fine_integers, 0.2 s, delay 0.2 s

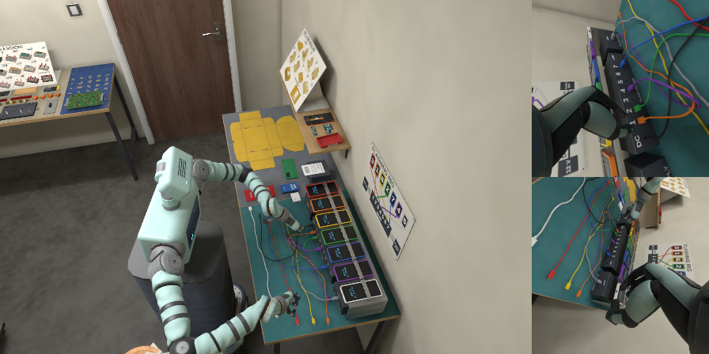R 531 -267 225, 56 -11 -82, 20 98 0, 11, tips 15 23 91, 14 56 92, 6 37 63. L 522 174 118, 38 47 -80, -74 67 3, 7, tips 13 -25 105, 13 -53 105, 6 -37 62. Base. Camera 523 -867 1635, -9 66 -75, 99 10 -3
53101,-26655,22462,2549,25204,-752,1068,1460,2298,9090,1449,5567,9157,553,3685,6258,52250,17449,11810,-10205,23225,3829,749,1270,-2490,10489,1298,-5344,10535,565,-3654,6224,0,0,0

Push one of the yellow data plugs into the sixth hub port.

53102,-26679,22458,2550,25204,-766,1047,1450,2307,9089,1417,5485,9145,553,3690,6272,49401,22333,11516,-13843,21671,4960,644,1272,-2610,10491,1290,-5310,10534,558,-3687,6215,-2,-5,0
